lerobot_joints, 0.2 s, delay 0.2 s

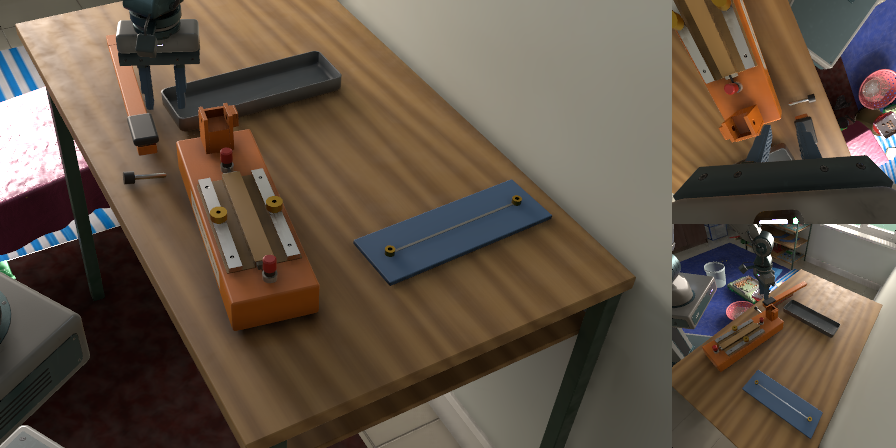R joints -3 18 -4 114 2 48 141, 493 -4 149, 1 0 -100, -60 80 0, 35. Torso joints 450. Base. Camera -326 -757 909, 64 36 -68, 52 -86 4
{"j1.pos": -2.7, "j2.pos": 17.8, "j3.pos": -3.7, "j4.pos": 113.8, "j5.pos": 1.6, "j6.pos": 48.4, "j7.pos": 141.1, "grip.pos": 31, "t1.pos": 450.4, "forward.pos": 0.0, "left.pos": 0.0, "turn_left.pos": 0.0}

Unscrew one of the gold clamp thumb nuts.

{"j1.pos": 6.6, "j2.pos": 11.0, "j3.pos": -10.1, "j4.pos": 122.6, "j5.pos": 1.8, "j6.pos": 46.7, "j7.pos": 131.5, "grip.pos": 31, "t1.pos": 450.3, "forward.pos": -0.1, "left.pos": 0.0, "turn_left.pos": 0.0}
